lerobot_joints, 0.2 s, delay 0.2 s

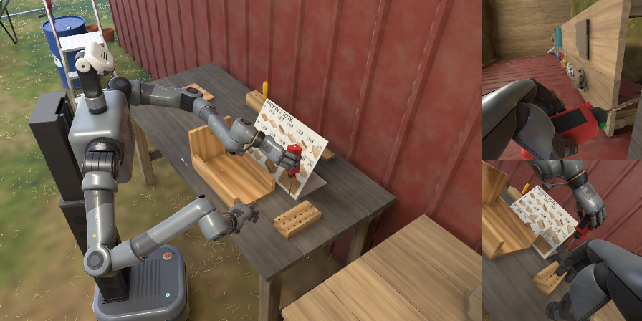R joints -8 56 21 119 94 -68 -34, 500 -355 1021, 21 22 -95, 65 69 31, 42, tips 17 18 124, 26 76 125, 6 76 125, -15 76 121. L joints 73 21 -69 79 15 -41 5, 719 -155 1099, 84 10 -54, -21 97 -14, 35, tips 18 -19 124, 26 -70 124, 6 -70 125, -15 -71 121. Torso joints 681. Base. Camera 384 -1204 2048, 10 75 -66, 99 -15 -1
{"right_j1.pos": -7.8, "right_j2.pos": 56.0, "right_j3.pos": 21.4, "right_j4.pos": 118.8, "right_j5.pos": 93.8, "right_j6.pos": -68.4, "right_j7.pos": -33.8, "right_grip.pos": 44, "right_thumb_x.pos": 16.6, "right_thumb_y.pos": 17.7, "right_thumb_z.pos": 123.8, "right_index_x.pos": 26.2, "right_index_y.pos": 76.0, "right_index_z.pos": 125.1, "right_middle_x.pos": 5.6, "right_middle_y.pos": 76.2, "right_middle_z.pos": 124.6, "right_ring_x.pos": -15.2, "right_ring_y.pos": 75.9, "right_ring_z.pos": 121.2, "left_j1.pos": 73.0, "left_j2.pos": 20.6, "left_j3.pos": -69.1, "left_j4.pos": 78.6, "left_j5.pos": 14.8, "left_j6.pos": -41.5, "left_j7.pos": 4.6, "left_grip.pos": 36, "left_thumb_x.pos": 17.7, "left_thumb_y.pos": -19.0, "left_thumb_z.pos": 123.7, "left_index_x.pos": 25.7, "left_index_y.pos": -70.5, "left_index_z.pos": 124.3, "left_middle_x.pos": 5.6, "left_middle_y.pos": -70.5, "left_middle_z.pos": 124.9, "left_ring_x.pos": -14.7, "left_ring_y.pos": -70.6, "left_ring_z.pos": 120.6, "t1.pos": 680.7, "forward.pos": 0.0, "left.pos": 0.0, "turn_left.pos": 0.0}

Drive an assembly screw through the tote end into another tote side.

{"right_j1.pos": -7.9, "right_j2.pos": 56.0, "right_j3.pos": 21.5, "right_j4.pos": 118.9, "right_j5.pos": 93.8, "right_j6.pos": -68.4, "right_j7.pos": -33.8, "right_grip.pos": 44, "right_thumb_x.pos": 16.3, "right_thumb_y.pos": 16.9, "right_thumb_z.pos": 123.9, "right_index_x.pos": 26.0, "right_index_y.pos": 76.1, "right_index_z.pos": 125.1, "right_middle_x.pos": 5.6, "right_middle_y.pos": 76.3, "right_middle_z.pos": 124.6, "right_ring_x.pos": -15.0, "right_ring_y.pos": 75.4, "right_ring_z.pos": 121.1, "left_j1.pos": 67.1, "left_j2.pos": 9.4, "left_j3.pos": -73.4, "left_j4.pos": 65.5, "left_j5.pos": -3.3, "left_j6.pos": -32.7, "left_j7.pos": 7.5, "left_grip.pos": 21, "left_thumb_x.pos": 25.7, "left_thumb_y.pos": -73.1, "left_thumb_z.pos": 96.7, "left_index_x.pos": 22.8, "left_index_y.pos": -39.5, "left_index_z.pos": 111.4, "left_middle_x.pos": 5.6, "left_middle_y.pos": -52.6, "left_middle_z.pos": 118.0, "left_ring_x.pos": -17.7, "left_ring_y.pos": -66.6, "left_ring_z.pos": 119.6, "t1.pos": 680.8, "forward.pos": 0.0, "left.pos": 0.0, "turn_left.pos": 0.0}
